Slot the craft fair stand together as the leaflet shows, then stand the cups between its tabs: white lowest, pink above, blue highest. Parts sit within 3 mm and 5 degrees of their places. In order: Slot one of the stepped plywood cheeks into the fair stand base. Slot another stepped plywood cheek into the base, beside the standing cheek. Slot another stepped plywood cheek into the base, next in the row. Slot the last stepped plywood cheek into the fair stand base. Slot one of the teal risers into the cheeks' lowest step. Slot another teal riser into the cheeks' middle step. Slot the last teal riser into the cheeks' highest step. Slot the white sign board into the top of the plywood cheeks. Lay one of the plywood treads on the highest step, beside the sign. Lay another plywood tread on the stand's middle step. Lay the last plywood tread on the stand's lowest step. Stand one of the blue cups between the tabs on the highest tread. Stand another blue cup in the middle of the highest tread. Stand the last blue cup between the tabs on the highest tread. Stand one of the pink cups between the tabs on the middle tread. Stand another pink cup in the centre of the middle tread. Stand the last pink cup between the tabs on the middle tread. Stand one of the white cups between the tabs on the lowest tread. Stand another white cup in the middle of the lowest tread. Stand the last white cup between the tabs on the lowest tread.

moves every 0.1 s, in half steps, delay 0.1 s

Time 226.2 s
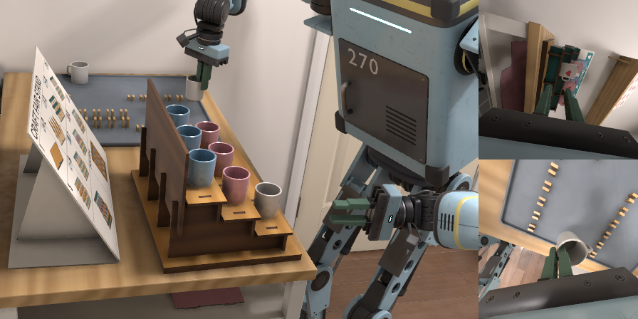C526 R499653646497600503420496560004e523577713 L572663525402500480500400500024e652625474

R531492393498510499500
R531492393500510500500
R532492391500510500500e411520397
R530494394500510500500
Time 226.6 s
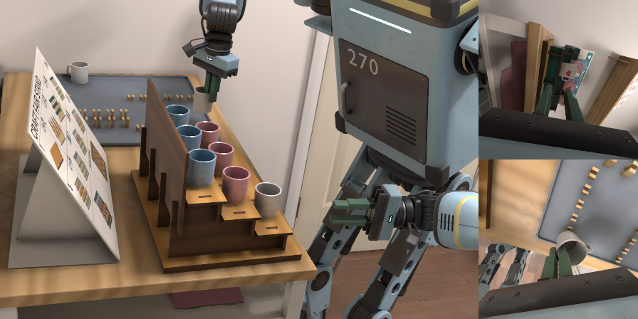C526 R506651623497600503425496566004e503582694 L572663525402500480500400500024e652625474

R528492395498510499500
R530492396498510499500
R532492395500510500500
R533494394500510500500e463510372
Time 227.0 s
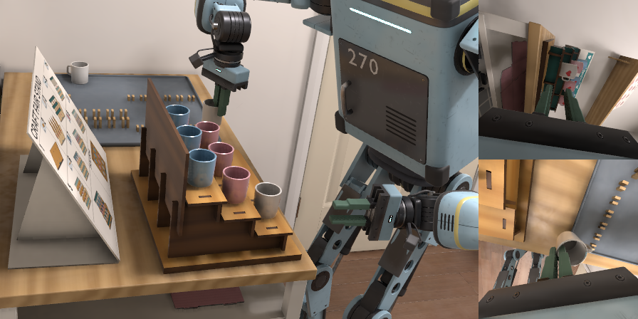C526 R512649601498600503430496572004e490586668 L572663525402500480500400500024e652625474

R531494393498510499500e475504376
R530492396498510499500
R531492397500510500500
R532492395500510500500
